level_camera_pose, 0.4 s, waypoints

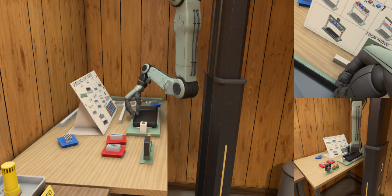R -63 440 1253, 19 96 -20, -98 20 -1, 0, tips 22 47 149, 29 64 151, 5 64 149, -16 63 145. Base. Camera 489, 0 27 96, 100 -1 0
R484610563519596480402520499000t500500500i500500500m500500500r500500500 B500500500

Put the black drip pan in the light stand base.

R484610563520596480402520499001t500498500i500503500m500503500r500503500
